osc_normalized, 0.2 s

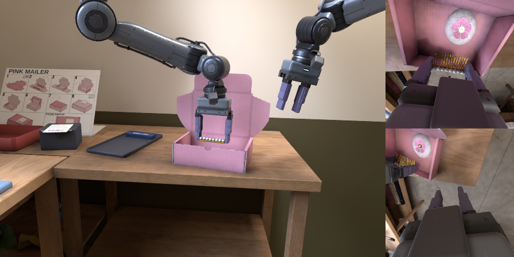R 228 -170 1002, 1 21 -98, 46 -87 -18, 40. L 219 42 893, 0 0 -100, -4 -100 0, 79. Base. Camera -635 -127 1130, 94 26 -24, 27 -96 2

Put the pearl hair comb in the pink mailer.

[0.000, 0.000, 0.000, 0.000, 0.000, 0.000, 0.15, -0.003, 0.004, -0.192, 0.000, 0.000, 0.000, -0.63, 0.000, 0.000, 0.000]
